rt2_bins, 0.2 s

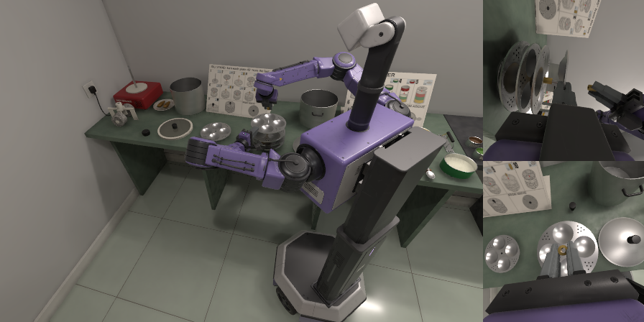R 536 -27 240, 36 -39 -85, -74 -68 0, 17. L 529 59 139, 44 -90 0, 0 0 100, 3. Base. Camera -289 617 871, 63 -36 -69, -54 -84 -6

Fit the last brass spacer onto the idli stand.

0 128 128 128 128 128 128 255 128 128 118 128 128 128 255 128 128 128
